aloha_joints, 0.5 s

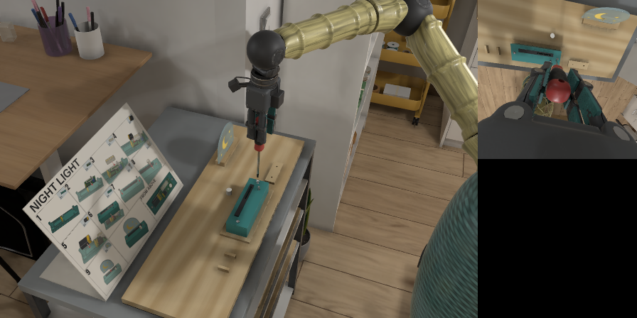R joints 123 30 81 102 -63 -93 -114, 664 -17 258, 3 -1 -100, 7 -100 2, 31. Torso joints 517. Camera 174 845 1026, 41 -63 -66, -84 -54 0
[2.140, 0.530, 1.422, 1.786, -1.098, -1.617, -1.982, 0.28, 0.517]

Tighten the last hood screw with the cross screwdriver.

[2.129, 0.536, 1.424, 1.789, -1.103, -1.617, -2.055, 0.00, 0.517]
